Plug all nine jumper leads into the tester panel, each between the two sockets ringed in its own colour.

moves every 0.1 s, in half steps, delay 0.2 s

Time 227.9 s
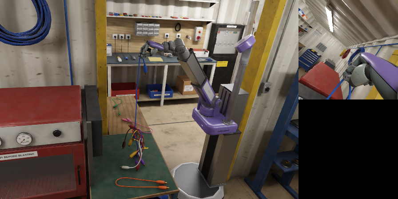C527 R495588565429570486432428487000t515542623i523546618m506553626r492529564l483531556e561590593

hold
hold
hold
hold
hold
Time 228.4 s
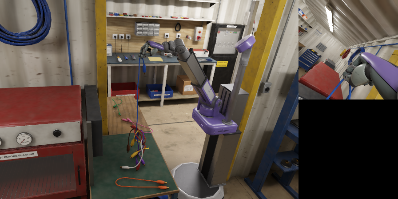C527 R495588565429570486432428487000t515542623i523546618m506553626r492529564l483531556e561590593

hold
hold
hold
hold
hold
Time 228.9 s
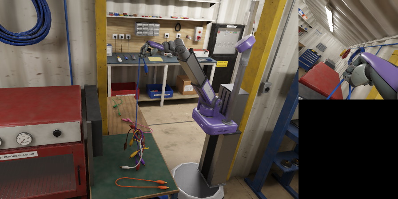C527 R495588565429570486432428487000t515542623i523546618m506553626r492529564l483531556e561590593

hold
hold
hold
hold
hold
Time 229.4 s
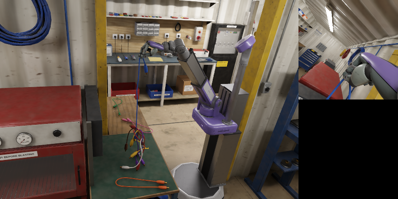C527 R495588565429570486432428487000t515542623i523546618m506553626r492529564l483531556e561590593

R502610504
R502690504
R502572504
R502402504
R505480506
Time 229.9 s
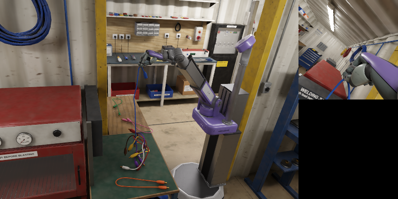C527 R495612565429569486432428487000t515542623i523546618m506553626r492529564l483531556e562610594

R503644506
R498558502
R500368502
R505438506
R507628507
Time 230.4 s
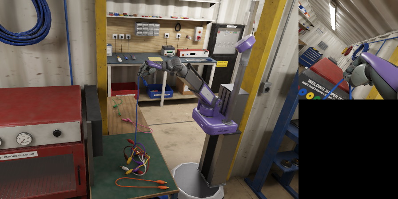C527 R494608564429569486432428487000t515542623i523546618m506553626r492529564l483531556e562603593

R500556502
R500366502
R505440506
R505634508
R500602502
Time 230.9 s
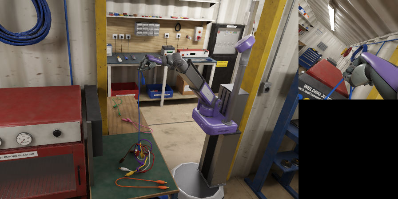C527 R495598564429569486432428487000t515542623i523546618m506553626r492529564l483531556e561601593

R500414502
R505318506
R505350508
R503414506
hold
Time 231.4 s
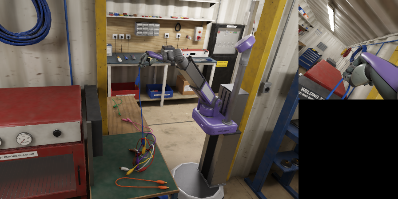C527 R495595565430570486432428487000t515542623i523546618m506553626r492529564l483531556e561593593

R500498502
hold
hold
hold
hold
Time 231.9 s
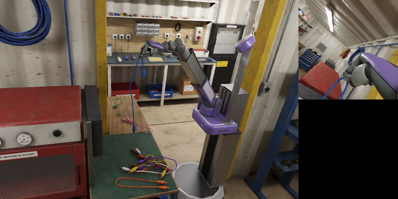C527 R495588565430570486432428487000t515542623i523546618m506553626r492529564l483531556e561590593

R503498506
hold
hold
hold
hold
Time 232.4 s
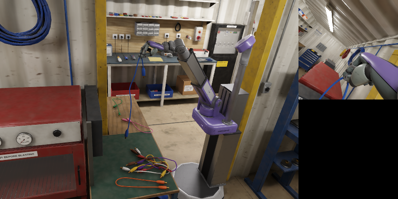C527 R495588565429570486432428487000t515542623i523546618m506553626r492529564l483531556e561590593

hold
hold
hold
hold
hold
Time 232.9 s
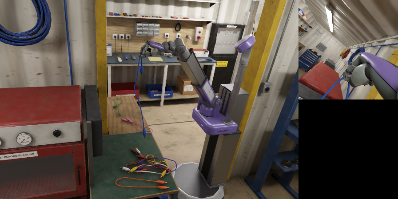C527 R495588565429570486432428487000t515542623i523546618m506553626r492529564l483531556e561590593

hold
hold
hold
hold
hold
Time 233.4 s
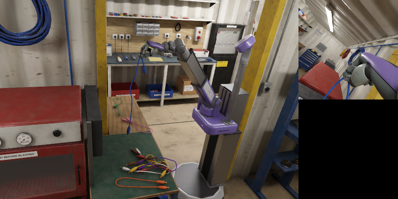C527 R495588565429570486432428487000t515542623i523546618m506553626r492529564l483531556e561590593

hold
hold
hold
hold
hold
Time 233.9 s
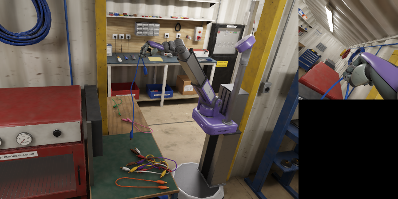C527 R495588565429570486432428487000t515542623i523546618m506553626r492529564l483531556e561590593

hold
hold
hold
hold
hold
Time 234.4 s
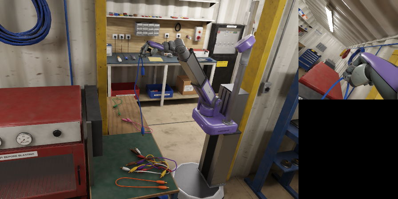C527 R495588565429570486432428487000t515542623i523546618m506553626r492529564l483531556e561590593

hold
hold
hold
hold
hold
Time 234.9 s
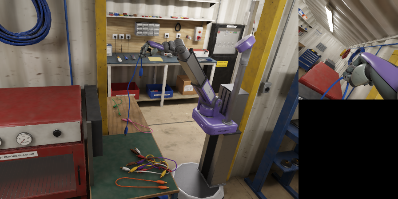C527 R495588565429570486432428487000t515542623i523546618m506553626r492529564l483531556e561590593

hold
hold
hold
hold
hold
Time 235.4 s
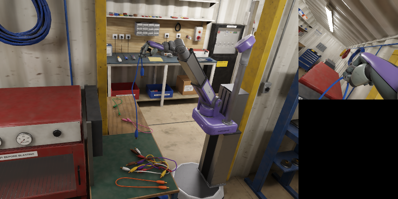C527 R495588565429570486432428487000t515542623i523546618m506553626r492529564l483531556e561590593

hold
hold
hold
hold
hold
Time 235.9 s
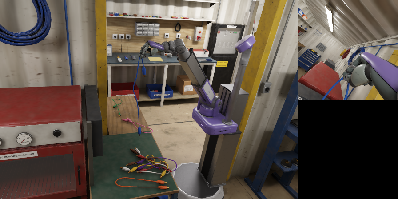C527 R495588565429570486432428487000t515542623i523546618m506553626r492529564l483531556e561590593

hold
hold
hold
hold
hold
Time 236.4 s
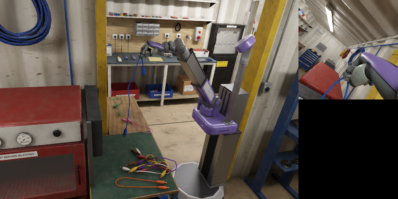C527 R495588565429570486432428487000t515542623i523546618m506553626r492529564l483531556e561590593

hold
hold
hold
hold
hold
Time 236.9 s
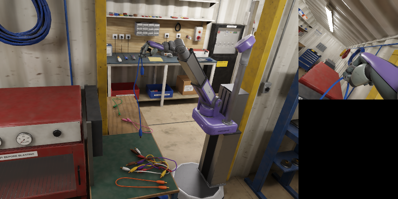C527 R495588565429570486432428487000t515542623i523546618m506553626r492529564l483531556e561590593

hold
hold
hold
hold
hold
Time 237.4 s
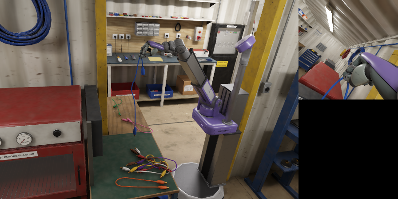C527 R495588565429570486432428487000t515542623i523546618m506553626r492529564l483531556e561590593

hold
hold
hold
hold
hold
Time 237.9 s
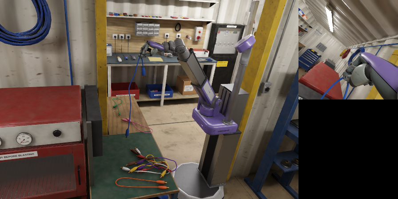C527 R495588565429570486432428487000t515542623i523546618m506553626r492529564l483531556e561590593

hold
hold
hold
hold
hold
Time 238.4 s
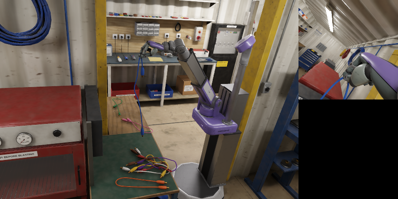C527 R495588565429570486432428487000t515542623i523546618m506553626r492529564l483531556e561590593

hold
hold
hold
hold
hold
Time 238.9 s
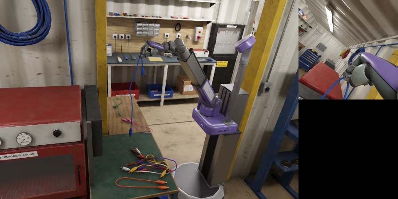C527 R495588565429570486432428487000t515542623i523546618m506553626r492529564l483531556e561590593

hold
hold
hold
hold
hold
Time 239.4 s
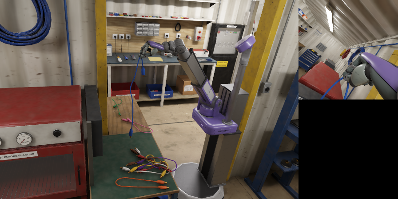C527 R495588565429570486432428487000t515542623i523546618m506553626r492529564l483531556e561590593

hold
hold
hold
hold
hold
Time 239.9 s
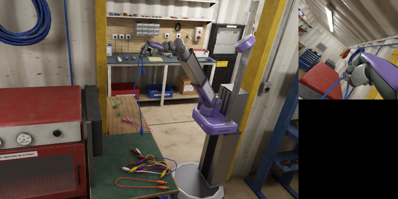C527 R495588565429570486432428487000t515542623i523546618m506553626r492529564l483531556e561590593

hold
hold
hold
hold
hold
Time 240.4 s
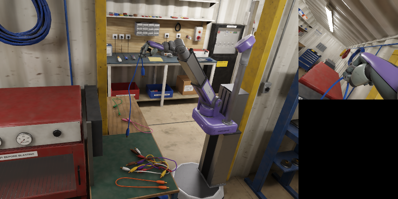C527 R495588565429570486432428487000t515542623i523546618m506553626r492529564l483531556e561590593

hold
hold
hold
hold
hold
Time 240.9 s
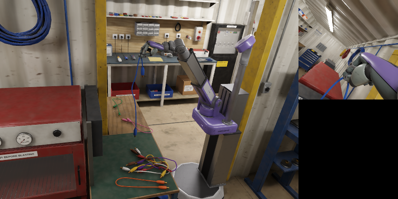C527 R495588565429570486432428487000t515542623i523546618m506553626r492529564l483531556e561590593

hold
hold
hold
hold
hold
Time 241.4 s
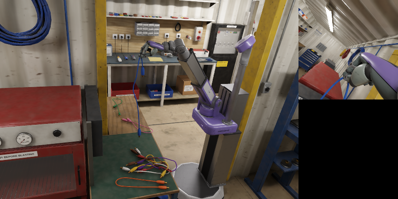C527 R495588565429570486432428487000t515542623i523546618m506553626r492529564l483531556e561590593

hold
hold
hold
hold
R503500508500502500500
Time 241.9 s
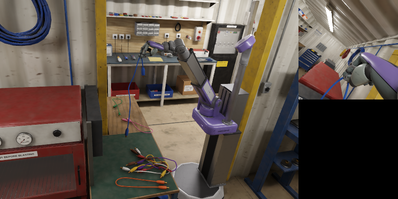C527 R495588565429570486432428487000t515542623i523546618m506553626r492529564l483531556e561590593

R504502516500504498500
R503504528502508496500
R504508540501512494500
R507514554501516492500
R508518566499522490500
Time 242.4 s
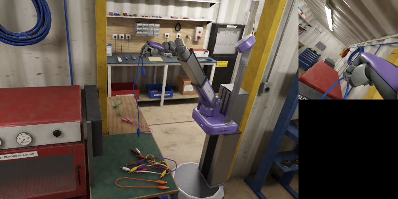C527 R495589568430571489430430489000t515542623i523546618m506553626r492529564l483531556e562590594

R510522579499526488500
R511528589499530486500
R514534605498536482500
R517540615498540480500
R518546623496542480500
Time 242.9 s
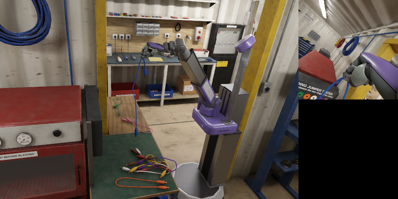C527 R497596587437578503423437506000t515542623i523546618m506553626r492529564l483531556e564592602

R519552631494544478500
R519554631490544479500
R521558631488546481500
R520566625486546481500
R515574619484544481500
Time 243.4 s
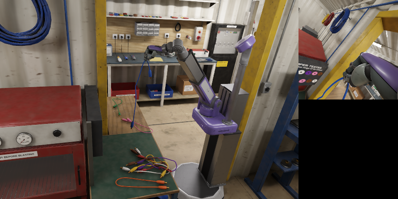C527 R502609619455588517421452538000t515542623i523546618m506553626r492529564l483531556e562597616

R505580610482542482500
R495586597480540484500
R482590580479538486500
R468594565479536488500
R454598549481532488500
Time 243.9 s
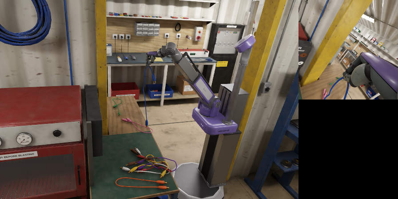C527 R505630645474595515435472571000t514542623i523546618m506553626r492529564l483531556e553609632

R445602533481528490500
R437608516483524492500
R432614505485522491500
R433616490489518491500
R438618484491516493500
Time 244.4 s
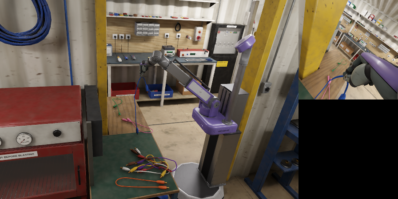C527 R492657654486599503454490588000t514542623i523546618m506553626r492529564l483531556e532627637

R450624479493512493500
R462628478495510492500
R480632480497510494500
R496632480497508494500
R512638481499506494500
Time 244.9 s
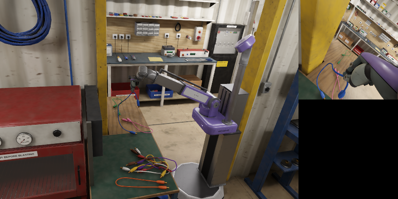C527 R478689649493600499465499594000t514542623i523546618m506553626r492529564l483531556e516652632

R522640482501506494500
R527642483502506496500
R525642484500504496500
R520642482500502496500
R512638479500502496500
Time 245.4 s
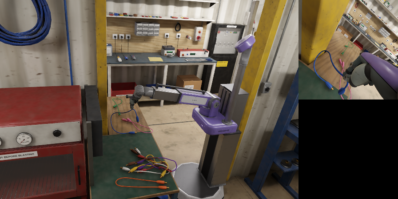C527 R482726644497600500471499596000t514543623i523546618m506553626r492529564l483531556e518684628

R502632478
R494624478
R486610481
R480598482500502500500
R474584484
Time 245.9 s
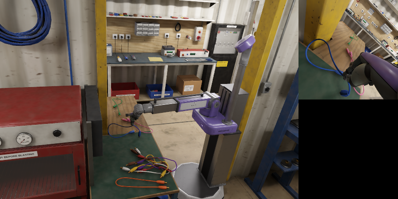C527 R483760638500600500472500596000t514543623i523546618m506553626r492529564l483531556e517712622

R472572485
R475554488
R479540492
R484524496
R490514499
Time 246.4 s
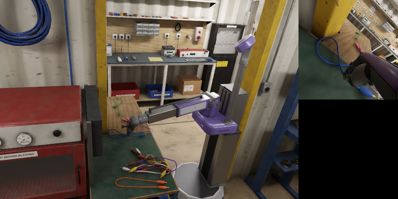C527 R476780634500600501473499596000t514543623i523546618m506553626r492529564l483531556e510727618

R496506500
hold
hold
R502496502
hold
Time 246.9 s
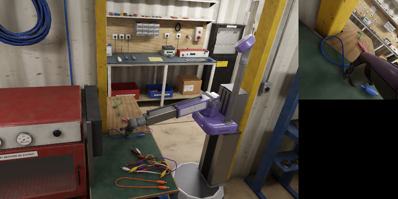C527 R474783633500600500473500596000t514543623i523546618m506553626r492529564l483531556e508729618

hold
hold
R502498500
hold
hold
hold
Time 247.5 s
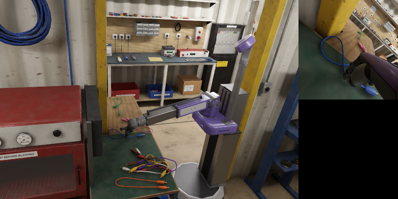C527 R474782633500600500473500596000t514543623i523546618m506553626r492529564l483531556e508729617

hold
Rt506534479i497491495m497479486r499500500l500500502
Rt503515491i500503501m499493493r499500503l500500506
Rt501493498i501516504m500509497r499501509l500501508
Rt500483500i502519504m500517499r500501507l499501512
Rt501480500i502518503m500515498
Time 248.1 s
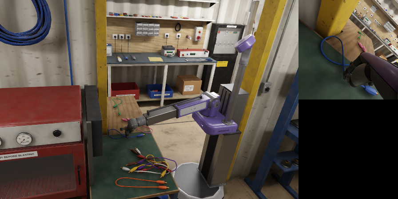C527 R474782633500600500473500596000t514544621i523551620m506556624r492529568l483531560e508729617

Rt500486501i500510501m500509499r500501503
Rt500495500i499505500m500501499r500501503l501501503
Ri499503500l501501502
R502492502t500501501i500502501r499501503l501501502
R502482500500498500500
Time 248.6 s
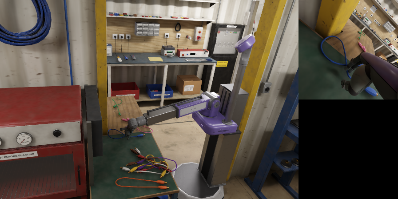C527 R474782633500600500473500596028t515526622i523568622m507569622r492531576l482532570e508729617

R506462495500492500500t500501500
R511440491500488500500
R520418480498478500500
R531402467500468500500i500499499
R544400452500456500500
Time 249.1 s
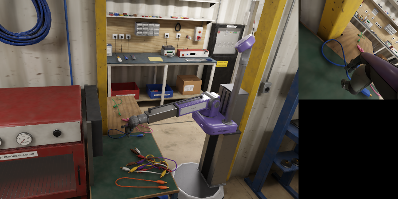C527 R476771630500600500465500594027t515527622i524570624m507569623r491531578l481532571e512719617

R553410443500448500500
R558422436500444500500
R562434434500442500500
R564444430498440500500
R566452431498440500500
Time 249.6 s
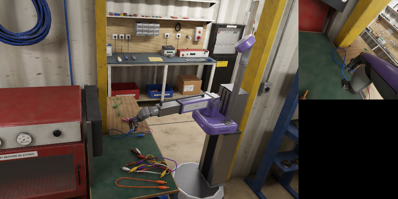C527 R489750615500600501427499569027t515527622i524568623m507569623r491531578l481532571e533701612

R568460429498438498500
R567466427500438498500
R567474427498436500500
R568480429498436500500
R568486429498436500500
